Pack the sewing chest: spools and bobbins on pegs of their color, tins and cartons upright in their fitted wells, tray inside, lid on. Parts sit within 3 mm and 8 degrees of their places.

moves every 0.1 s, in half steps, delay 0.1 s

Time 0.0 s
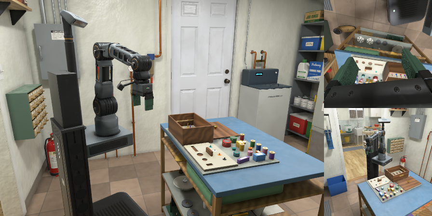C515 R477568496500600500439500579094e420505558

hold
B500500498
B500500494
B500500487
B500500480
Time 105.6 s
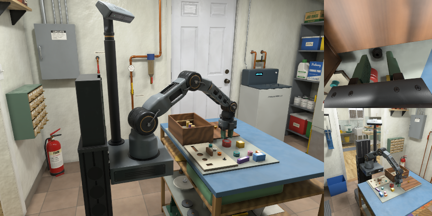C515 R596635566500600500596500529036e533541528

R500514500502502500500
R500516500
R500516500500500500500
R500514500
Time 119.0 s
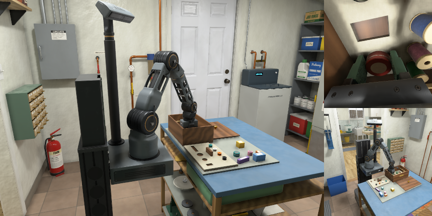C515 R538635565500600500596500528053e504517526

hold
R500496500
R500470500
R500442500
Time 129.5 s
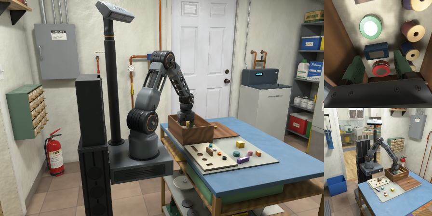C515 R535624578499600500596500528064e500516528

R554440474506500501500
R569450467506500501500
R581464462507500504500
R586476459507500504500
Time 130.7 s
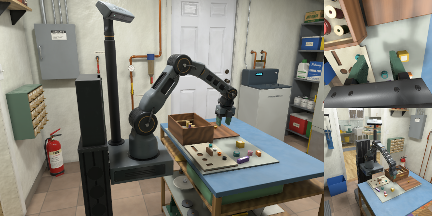C515 R588609552495598518596500528048e519520514

R586528457508500502500
R579538463508500502500
R565550470506500501500
R544558478504502501500
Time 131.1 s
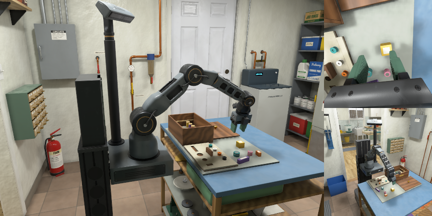C515 R606617543492597524596501528048e533532510

R525560490502502499500
R509548496
R502532499
R500518500
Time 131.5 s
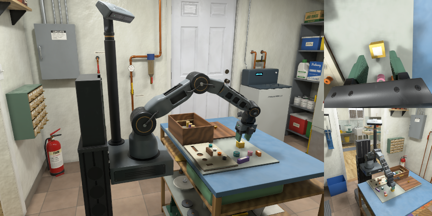C515 R611628540493596525596500528048e540541510

R500510502
R500504502
hold
hold
R500506500
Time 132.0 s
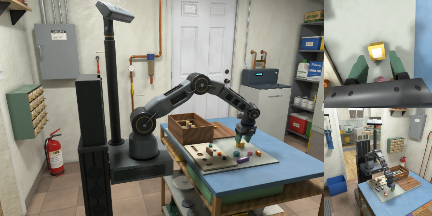C515 R611630540493596525596500527048e541542510

R498514500
R498520500
R500522500
R500518500
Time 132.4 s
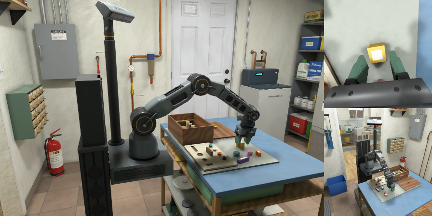C515 R611634540493596525596500528048e542544510

R500512500
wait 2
R500498500500500500460
R500500500500500500460
R500500500500500500460
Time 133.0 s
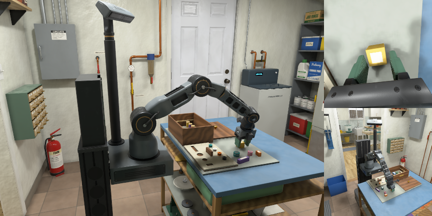C515 R610636540493596525596500527048e543545510

hold
R500500500500500500460
R500500500500500500464
hold
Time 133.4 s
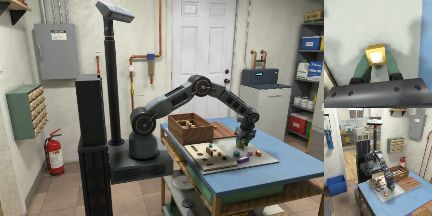C515 R611636540493596525596500527033e543545510

hold
R500496500
R500472500
R498446501
R490428506
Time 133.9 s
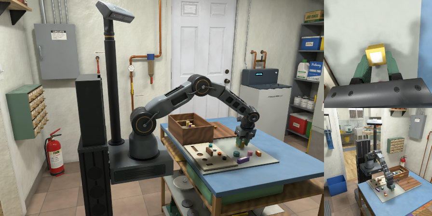C515 R611633541493596525596500527033e542543510

R485420513
R472424522
R458432531
R443444540
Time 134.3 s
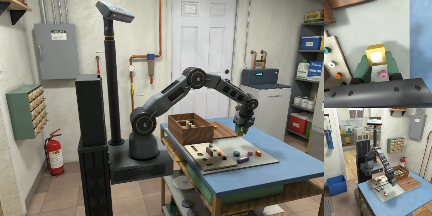C515 R607617543493596525596500527033e535534510

R433454548
R425464554
R420474559
R416484560
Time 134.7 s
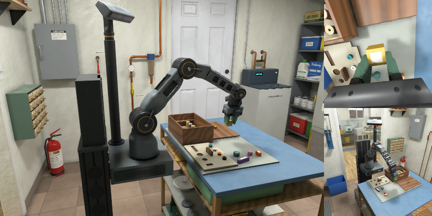C515 R593606554493597525596500527033e523523513

R415490562
R415494562
R416500560501498502500
R418502561
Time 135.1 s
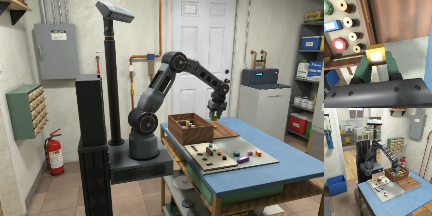C515 R571603570493597525596500528033e510516517

R418504561
R415506562
R415510562
R418514561
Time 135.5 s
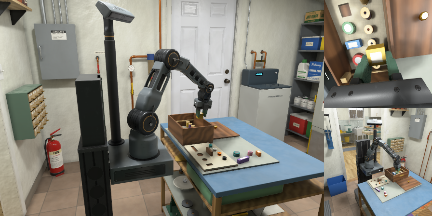C515 R555604582492596525596500528033e504514520

R420520559
R423532558
R428544553
R440554543
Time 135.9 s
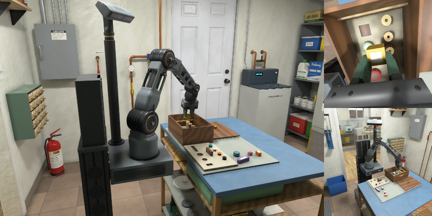C515 R537609595492596525596501528033e499515525

R455562533
R475564519
R490560508
R498542501
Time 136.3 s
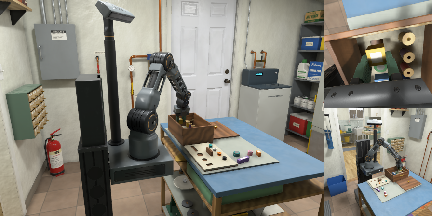C515 R527623603492596525596501528033e499519534

R500526500
R500512498
R500506498
hold
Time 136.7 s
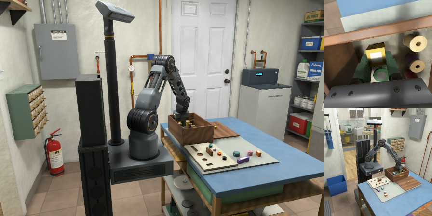C515 R526630603492596525596501528033e500522537

hold
hold
R500502500499498498500
R500506500
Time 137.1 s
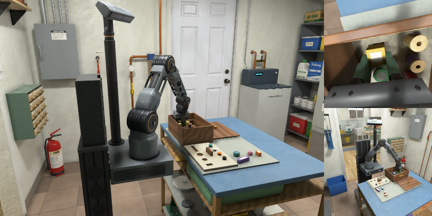C515 R526630603492596525596500528033e500522537

R500510500
R500512500
R500514500
R500512500
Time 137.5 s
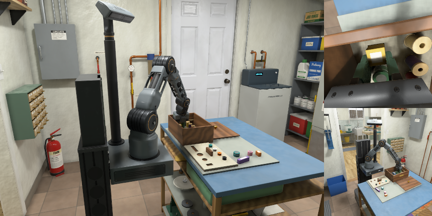C515 R526632603493597525596500529033e501523538

R500508500
hold
hold
R500500500500500500511
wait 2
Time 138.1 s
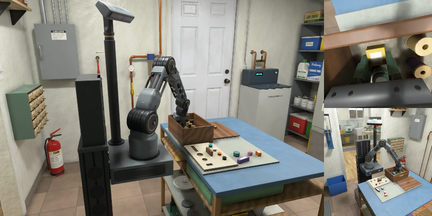C515 R526634603493597525596500529033e501524539

hold
hold
hold
R500486500
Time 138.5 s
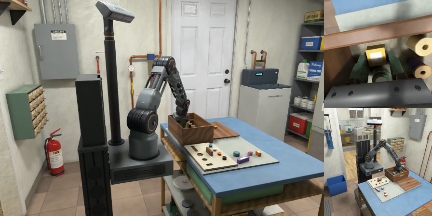C515 R526634603493597525596500529044e501524539

R500460498
R506438491
R515430481498500500500
R528432468496500499503
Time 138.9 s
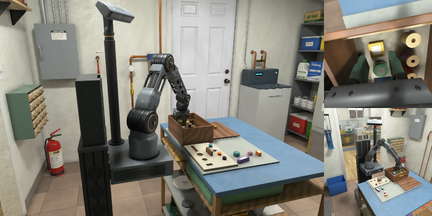C515 R527624602493597525596500529044e499520535

R541442450494500499500
R552454436494500499500
R558464427494500499500
R564474423492500498500
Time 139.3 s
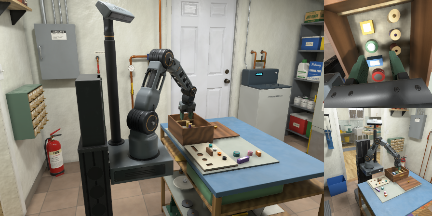C515 R539611588494598521596500529047e498513522

R566482419492500498500
R566490419492502498500
R567496417492500498500
R567500417492500498500
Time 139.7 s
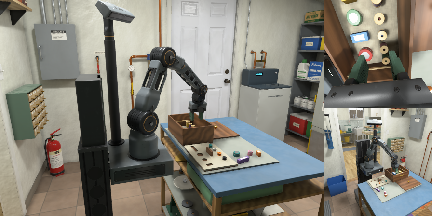C515 R551608572495599516596500528047e500512517

R569500418493500496500
R569502418493500496500
R569502418492500498500
R567506417492500498500
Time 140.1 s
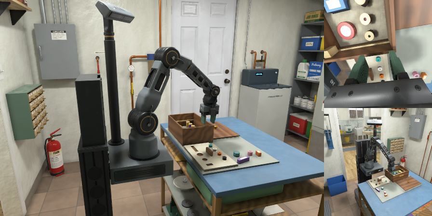C515 R566608553497599512596500528047e505512512

R569508418493500496500
R567512417492500498500
R567518417492500498500
R566526421493500496500
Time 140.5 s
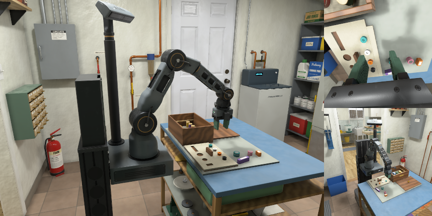C515 R581610535498600506596501528047e512515508

R563536426493500496500
R554550437494500499500
R543562449494500499500
R529564466
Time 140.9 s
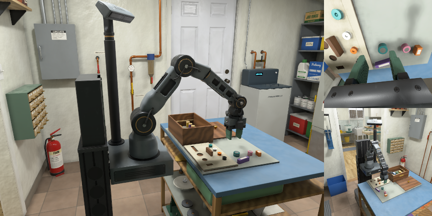C515 R593619520499600502596501528047e522521504

R515564481
R508554494499500498500
R502536499
R500518500
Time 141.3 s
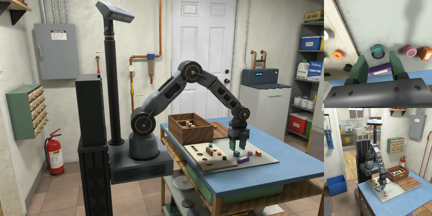C515 R596632516500600500596500528047e531528504

R500510500
hold
hold
hold
R500506500
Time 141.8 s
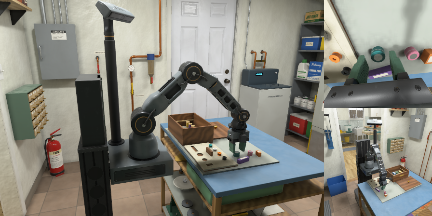C515 R596633516500600500596500528047e531529504

R500514500
R500518500
R500518500
R500514500
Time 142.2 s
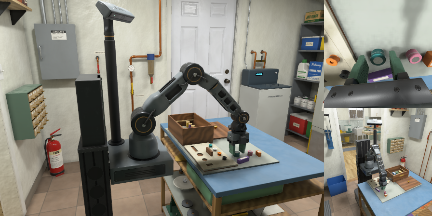C515 R596636516500600500596500528047e533530504

R500508500
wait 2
R500500500500500500460
R500500500500500500460
R500500500500500500460
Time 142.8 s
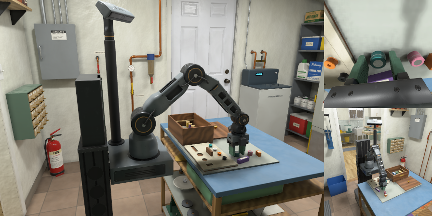C515 R596638516500600500596500528047e533531504

R500500500500500500460
R500500500500500500467
hold
R500496500
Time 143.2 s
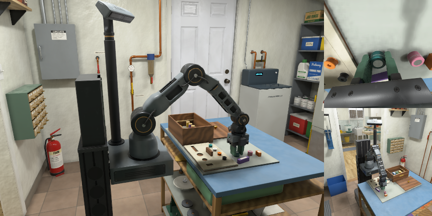C515 R596638516500600500596500528030e533531504

R500480500
R494464501
R467460498
R439464498
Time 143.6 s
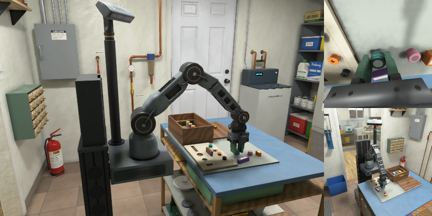C515 R596633516500600500596500528030e531528504

R417470497
R404474496
R398478496
R398480496
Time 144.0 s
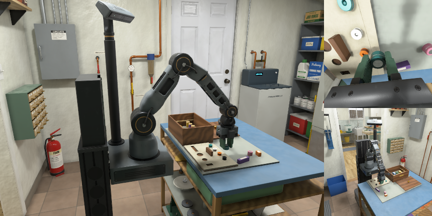C515 R576626515501600500596499528030e514515502

R398482496
R402488497
R418504497
R439520498
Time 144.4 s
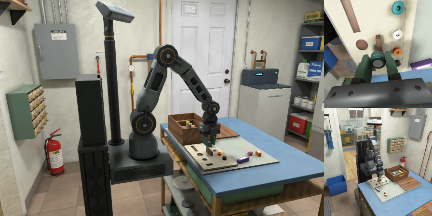C515 R556622515501600500596499528030e501509501

R467536498
R488544499
R498538500
R500524500
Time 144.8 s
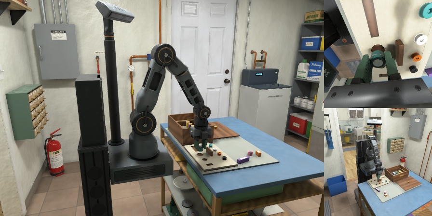C515 R548631514500600500596500528030e503510502

R500510500
R500504500
hold
hold
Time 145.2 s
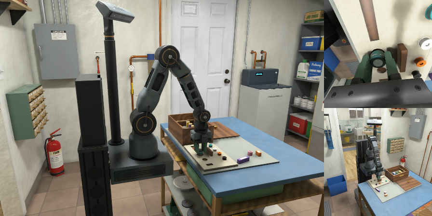C515 R548633514500600500596500528030e504511502

hold
R500502498
R502506499
R502510499
R500510500
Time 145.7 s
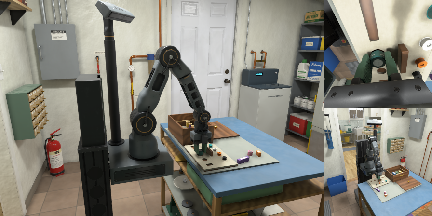C515 R548634514500600500596500528030e506511503

R500510500
R500508500
hold
R500502500
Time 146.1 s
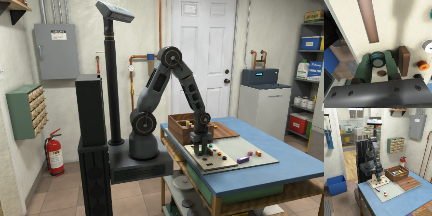C515 R548636514500600500596500528030e507512503

hold
hold
R500502500500500500512
hold
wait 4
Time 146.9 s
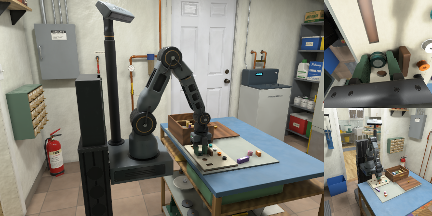C515 R548636514500600500596500528042e507512503

hold
hold
R500488500
R500466500
R508454500500502500500
